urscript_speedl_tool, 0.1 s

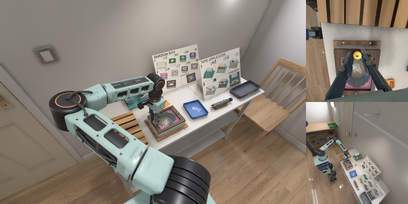R 7 670 502, -1 100 -1, -71 0 70, 24. Base. Head -29 46. Camera 765, 0 72 70, 100 0 0

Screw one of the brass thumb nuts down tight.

speedl(in_tool([0.000, 0.000, 0.000, 0.00, 0.00, 0.00]), a=5)
rq_move(233)
set_base([0.000, 0.000, 0.00])
set_head([0.00, 0.00])
